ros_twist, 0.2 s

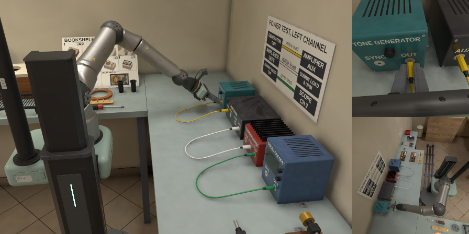R 381 -599 51, 0 -82 -57, -100 0 0, 11. Camera -948 -229 681, 88 -11 -47, -13 -99 0

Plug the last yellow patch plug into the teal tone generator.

twist: {linear: {x: 0.001, y: -0.032, z: 0.000}, angular: {x: 0.00, y: 0.00, z: 0.00}}
gripper: {position: 0.000}
